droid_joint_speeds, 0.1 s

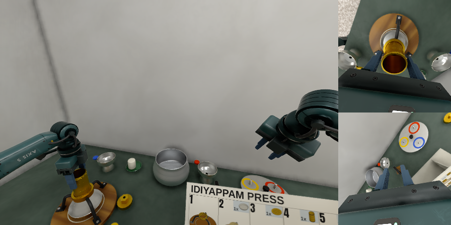R joints 79 66 -52 123 -110 100 101, 465 -310 335, 55 -11 -83, -69 -62 -38, 32. L joints 72 52 -65 81 -103 99 123, 526 357 168, 1 1 -100, 99 14 1, 67. Torso joints 393. Base. Camera 123 -1 583, 94 -1 -33, -1 -100 0

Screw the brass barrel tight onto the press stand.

[0.00, 0.00, 0.00, 0.00, 0.00, 0.00, 0.00, 0.71, 0.00, -0.01, 0.01, -0.02, 0.01, -0.01, 0.05, 0.39, 0.000, 0.000, 0.000, 0.00]
